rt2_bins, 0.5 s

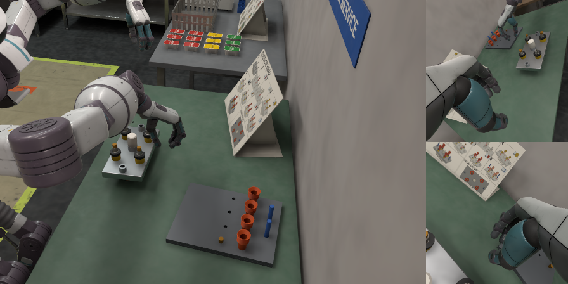R 649 143 155, 1 -1 -100, 94 35 1, 24, tips 21 36 153, 34 80 155, 9 81 154. L 452 578 303, 0 0 -100, -71 71 0, 50, tips 21 -23 153, 30 -93 155, 6 -94 154. Base. Camera 888 -952 981, -6 81 -59, 99 12 6

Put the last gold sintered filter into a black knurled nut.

0 185 57 113 127 128 174 202 128 128 128 128 128 128 128 128 128 128 128 128 128 128 128 149 128 128 128 128 128 128 128 128 128 128 128 128
